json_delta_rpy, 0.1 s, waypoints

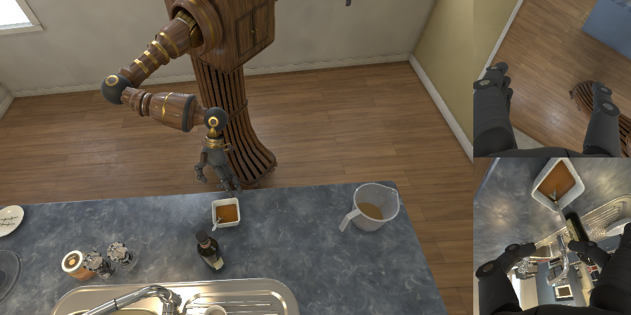R 457 -565 183, 25 -51 -82, 97 19 17, 46, tips 0 -33 129, 23 102 129, 0 31 131, -23 102 129. L 419 371 437, 43 -5 -90, -30 -95 -9, 126, tips 0 76 145, 23 -74 147, 0 -74 147, -23 -74 147. Camera 932 -811 1022, -47 37 -80, 72 69 -10

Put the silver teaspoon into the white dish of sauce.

{"right": {"position": {"x": -1.7, "y": -0.3, "z": 0.6}, "rotation": {"roll": 0.5, "pitch": 0.2, "yaw": -0.3}, "thumb": {"thumb_x": 0.0, "thumb_y": 0.1, "thumb_z": 0.8}, "index": {"index_x": 0.0, "index_y": 0.8, "index_z": -0.5}, "middle": {"middle_x": 0.0, "middle_y": 0.1, "middle_z": -0.1}, "ring": {"ring_x": 0.0, "ring_y": -0.1, "ring_z": 0.1}}, "left": {"position": {"x": -1.4, "y": -0.3, "z": 0.6}, "rotation": {"roll": 0.0, "pitch": -0.1, "yaw": 0.0}, "index": {"index_x": 0.0, "index_y": -0.1, "index_z": 0.0}, "middle": {"middle_x": 0.0, "middle_y": -0.1, "middle_z": 0.0}, "ring": {"ring_x": 0.0, "ring_y": -0.1, "ring_z": 0.0}}}
